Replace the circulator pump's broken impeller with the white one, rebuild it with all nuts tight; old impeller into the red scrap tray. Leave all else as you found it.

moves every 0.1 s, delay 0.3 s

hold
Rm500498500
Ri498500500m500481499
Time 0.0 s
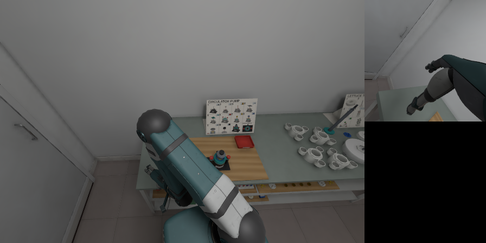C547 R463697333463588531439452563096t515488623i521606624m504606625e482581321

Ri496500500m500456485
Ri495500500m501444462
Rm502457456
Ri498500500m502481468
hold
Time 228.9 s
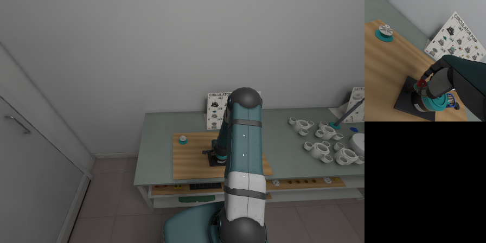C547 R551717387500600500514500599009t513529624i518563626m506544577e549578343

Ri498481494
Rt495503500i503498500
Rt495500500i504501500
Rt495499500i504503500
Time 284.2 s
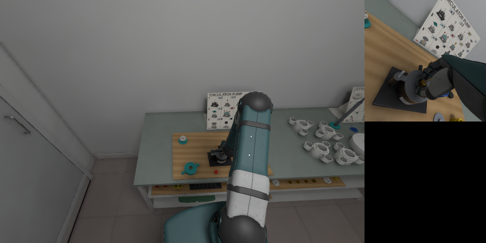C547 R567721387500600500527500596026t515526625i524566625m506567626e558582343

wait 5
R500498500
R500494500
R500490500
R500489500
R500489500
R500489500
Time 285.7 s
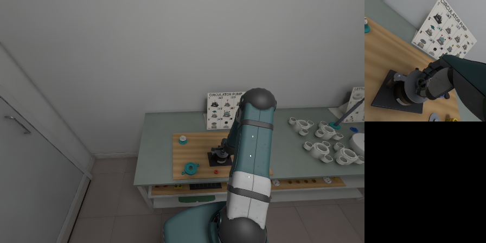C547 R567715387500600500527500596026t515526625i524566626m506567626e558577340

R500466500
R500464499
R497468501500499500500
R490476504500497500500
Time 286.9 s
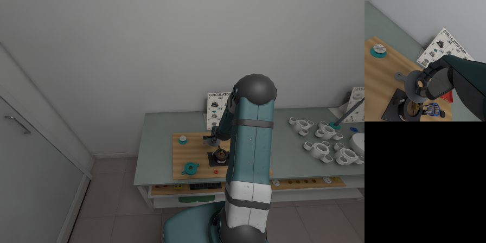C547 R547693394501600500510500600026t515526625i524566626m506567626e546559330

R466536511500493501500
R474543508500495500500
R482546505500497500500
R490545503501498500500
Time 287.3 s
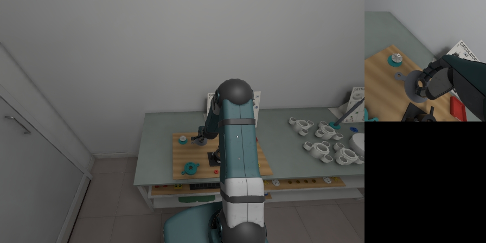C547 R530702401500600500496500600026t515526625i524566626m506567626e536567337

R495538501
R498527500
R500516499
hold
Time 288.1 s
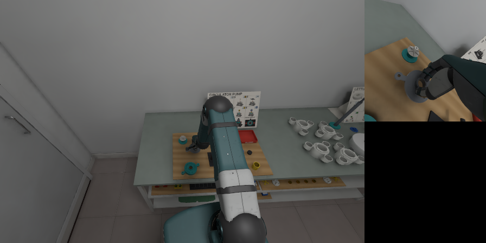C547 R523727403500600500491500600026t515526625i524566626m506567626e531590349

R499516500
R499521501
R500521501
R500518500t499509498i500496499m500495498
R500512499
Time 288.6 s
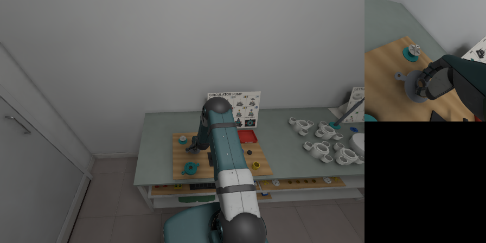C547 R523730403500600500491500600026t515526625i524566626m506567626e531593350

R500505500
hold
hold
Rt500507499i499498500m500496499
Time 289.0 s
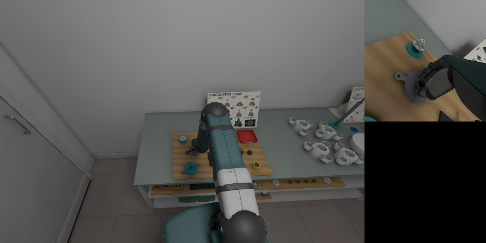C547 R523738403500600500491500600026t515526625i524566625m507567626e531600352

Rt500502500i500499500m500499500
Rt500499500i500501500m500501500
Rt500497500i500503500m500503500
Rt500495500i500505500m500505500
Rt500492500i500508500m500508500
Rm500506500
Ri500503500
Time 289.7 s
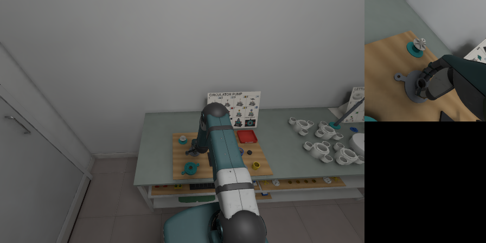C547 R523738403500600500491500600030t515524625i524568626m507569626e531600352

Rt501500500
hold
R500499500t501502500m500501500
R500490500m500500499
R500479500
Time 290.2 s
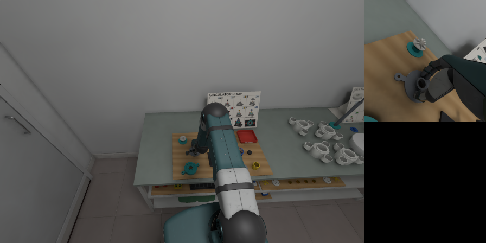C547 R523738403500600500491500600043t515517625i524575626m507575626e531600352

R500467500m500499500
R501458499
R505451498500501500500
R511449496500503500500
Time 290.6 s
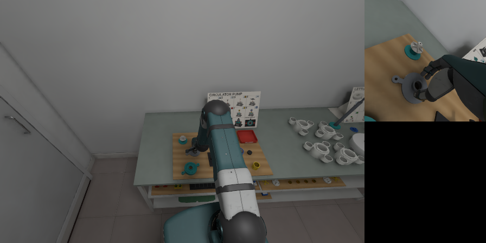C547 R523732403500600500491500600041t515519625i524575626m507575625e531596351

R520452493499505500500
R529458490499506500500
R538467487499508500500
R545476485500510500500
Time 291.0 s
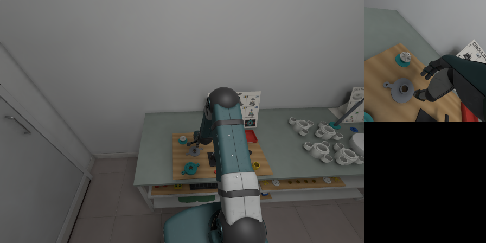C547 R526711402500600501494499600041t515519625i524575626m507575625e533578344

R549485484500511500500
R552493483499511500500
R551498483499511500500
R548499484500511500500
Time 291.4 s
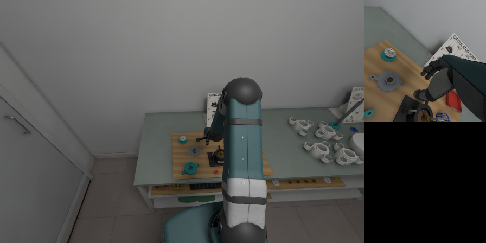C547 R542698396500600501507499600041t515519625i524575626m507575625e541565335

R537500488500509500500
R526500492500506499500
R514500495
R506500498
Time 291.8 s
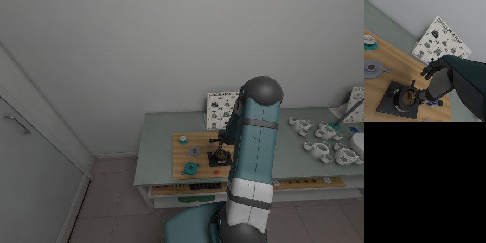C547 R562697389500600500523500597041t515519625i524575626m507575625e551562331

hold
hold
R501510500t500506500i499494500m500495500
R501521499
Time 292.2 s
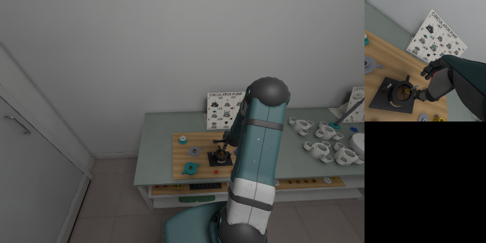C547 R567697388500600500526500596041t515519625i524575626m507575625e555561330

R501529500t500506500i500494500m500495500
R501533500t500503499i500498499m500498499
R500534500t500507498i500496499m500496499
R500532500t500502500i500498500m500499500
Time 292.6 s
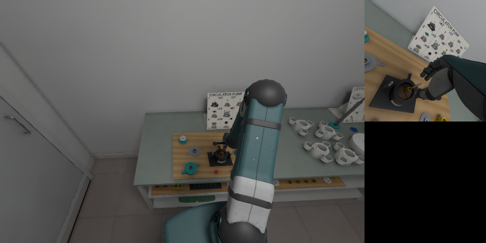C547 R567703387500600500526500596032t515523625i524570626m507570625e556565333

R500525500t500505499i500497500m500498500
R500517500t500504499i500497499m500498499
R500508500t500498500i500501500m500500501
Rm500501501
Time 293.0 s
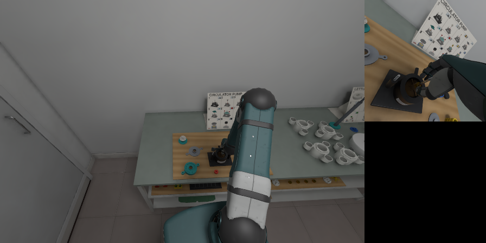C547 R567717387500600500526500596024t516528624i524566625m507568625e558577340

Ri500503501m500501501
hold
Rt500503501i500495500m500494500
hold
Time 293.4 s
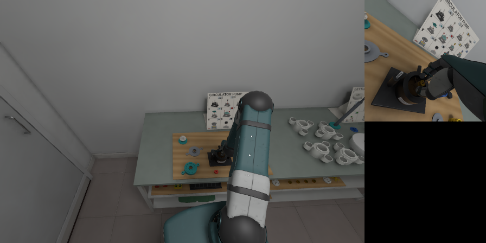C547 R567720387500600500526500596024t515528624i524566625m507568626e558581343

Rt500504500i500495500m500494500
Rt500505500i500495500m500494500
Rt500505500i500495500m500494500
Rt500505500i500495500m500494500
Rt499505500i500494500m500494500
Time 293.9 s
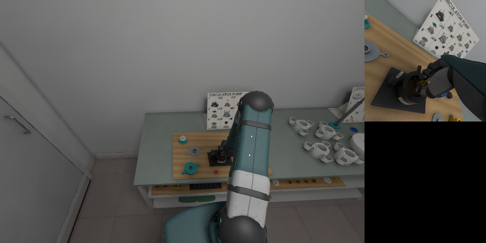C547 R567720387500600500526500596017t516530625i524562625m507562626e558581343

Rt500502499i500499499m500499499
Rt500506498i499498499m500498498
Rt501509497i499498498m499497497
Ri499497499
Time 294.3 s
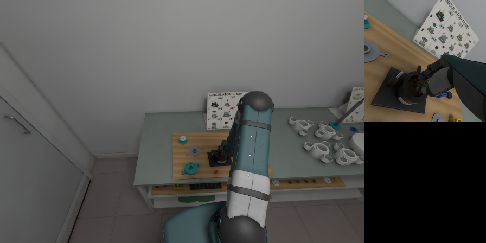C547 R567720387500600500526500596008t515534625i524557626m507556626e558581343

Ri499496499
Rm500497499
hold
hold
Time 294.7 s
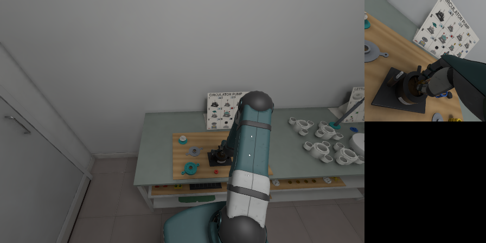C547 R567720387500600500526500596007t515535624i524557625m506555625e558581343

hold
hold
hold
R500498500
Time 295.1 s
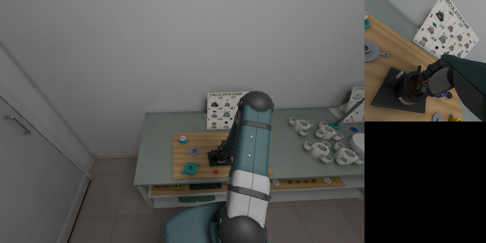C547 R567720387500600500526500596006t515535624i524557626m506555625e558581343

R500491500
R500481500
R500470500
R500461500
R500458500
R498459500
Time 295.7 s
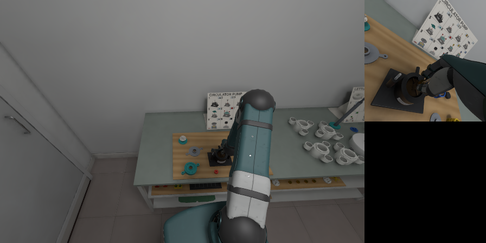C547 R567716387500600500526500596006t515535624i524557626m506555625e558577341

R492468499499499500500
R483479499499496500500
R470491498500493500500
R460498497500491500500
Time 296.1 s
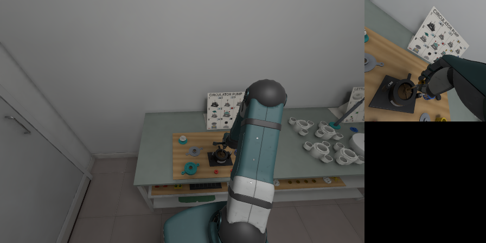C547 R567699387500600500526499596006t516535624i524557626m506555625e555563332

R452504495500489500500
R450510496500489500500
R456524496500490501500
R466537497500492500500
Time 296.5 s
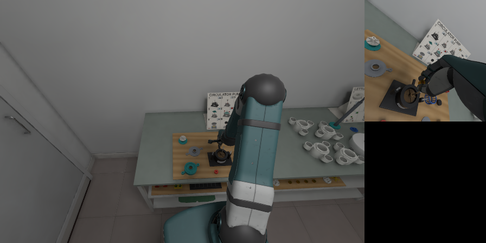C547 R556694386501600500517500598006t516535624i524557626m506555625e549558328

R480545499
R491547500500498501500
R497545499
R499542499500500500500
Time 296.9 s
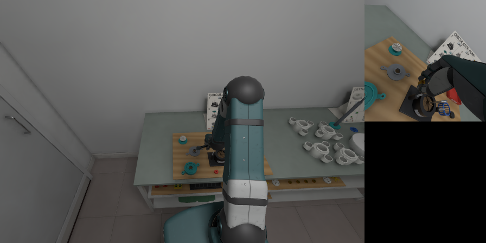C547 R539703385501600500503500600006t516535624i524557626m506555625e540565335

R499533499
R499523500
R500511500
hold
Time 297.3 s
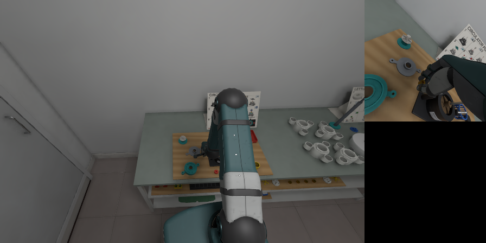C547 R536722384500600500501500600006t516535624i524557626m506555625e539582346

hold
hold
R500507500
R500514500
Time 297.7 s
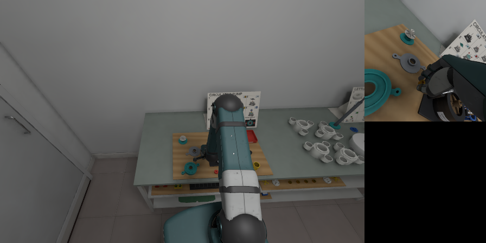C547 R536728384500600500501500600006t516535624i524557626m506555625e539588348

R500519500
R500520500
R500518499
R500513500t500507498i499495498m500498500
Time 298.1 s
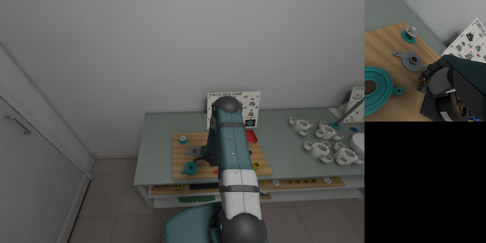C547 R536732384500600500501500600006t516535624i524557626m506555625e539591349

R500507500
hold
hold
Rt500505499i499497499
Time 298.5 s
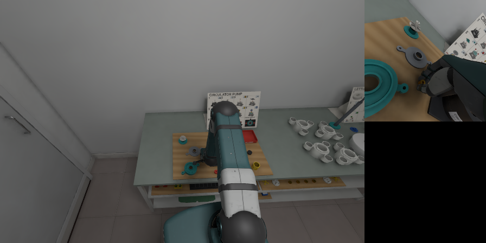C547 R536739384500600500501500600006t515535624i524557625m506556626e539598351

Rt500502500i500499500m500499500
Rt500499500i500501500m500501500
Rt500497500i500503500m500504500
Rt500495500i500505500m500506500
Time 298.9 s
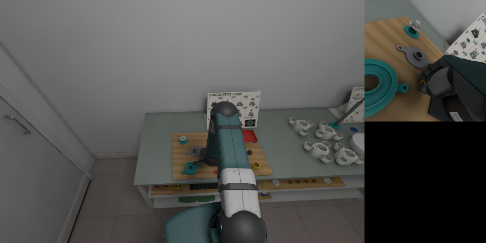C547 R536739384500600500501500600007t515535624i524557625m506555626e539598352

Rt500489500i500511500m500514500
Rt500489500i500509500m500511500
Rt500490499i500505500m500509499
Rt500495499
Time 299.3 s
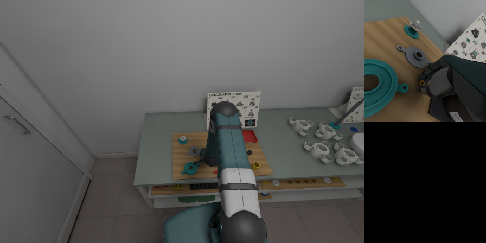C547 R536739384500600500501500600014t515532624i524561625m506560626e539598352

Rt500502500m500501500
R500499500t500504500m500498500
R500491500
R500481500m500498500
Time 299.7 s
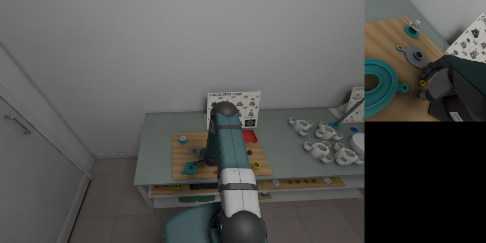C547 R536739384500600500501500600033t515521624i524568625m506570625e539598352

R500470500
R500463500
R500459500
R500458499
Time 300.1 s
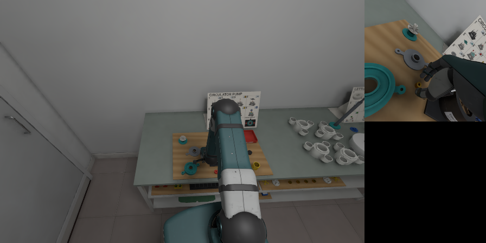C547 R536734384500600500501500600028t515525624i524568625m506568625e539595351

R501456500
R505456501500501500500
R515458502500504500500
R526462503499507500500
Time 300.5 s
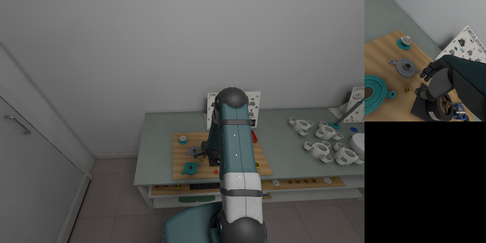C547 R536716384500600500501500600028t515525624i524568625m506568625e539578344

R538474504499509500500
R546486505500511500500
R548495505500511500500
R545499504500510500500
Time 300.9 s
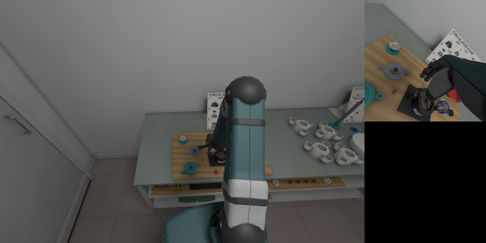C547 R544699385500600500508500600028t515525624i524568625m506568625e542563334

R535500502500508500500
R525500502500505500500
R513500501
hold
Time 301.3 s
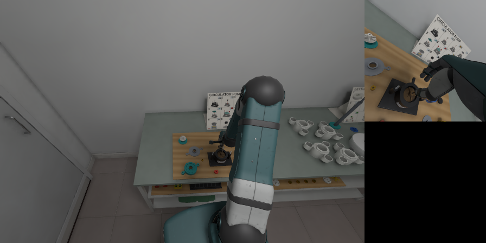C547 R562697387500600500524500597028t515525624i524568625m506568625e552561331

R502500499
hold
R501500500500500500500
hold
